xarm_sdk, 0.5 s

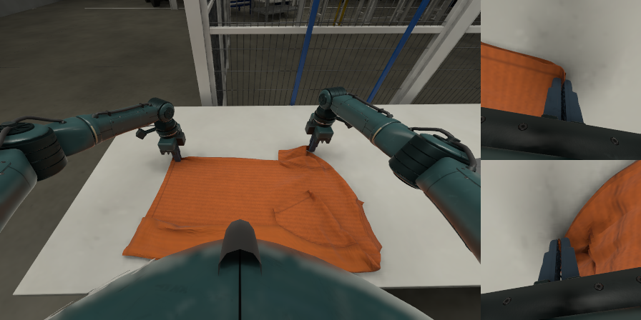R 620 -275 837, 1 1 -100, -100 1 -1, 4. L 586 236 818, 0 1 -100, 100 -1 0, 3. Base. Head 0 48. Camera 108 0 1336, 67 0 -74, 0 -100 0
right.set_servo_cartesian([620.4, -275.1, 837.2, -179.5, 0.4, -90.6])
right.set_gripper_position(30)
left.set_servo_cartesian([585.8, 235.8, 818.2, 179.9, -0.3, 89.4])
left.set_gripper_position(21)
base.move(0.0, 0.0, 0.0)
head.move(-0.1, 48.1)

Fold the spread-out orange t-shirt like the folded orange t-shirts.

right.set_servo_cartesian([620.9, -269.3, 867.6, -179.4, 0.4, -91.7])
right.set_gripper_position(0)
left.set_servo_cartesian([578.7, 236.0, 828.8, 180.3, -0.3, 88.5])
left.set_gripper_position(7)
base.move(-0.2, 0.0, 0.0)
head.move(-0.2, 48.1)
